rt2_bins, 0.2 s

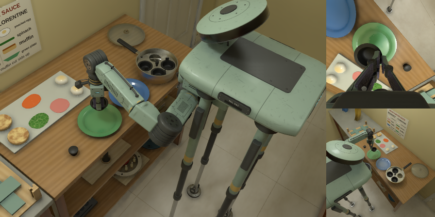R 493 302 140, 0 1 -100, -68 73 1, 3. Base. Camera -202 970 1226, 33 -57 -75, -81 -58 9

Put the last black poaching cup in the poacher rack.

0 137 83 128 129 128 91 255 128 128 128
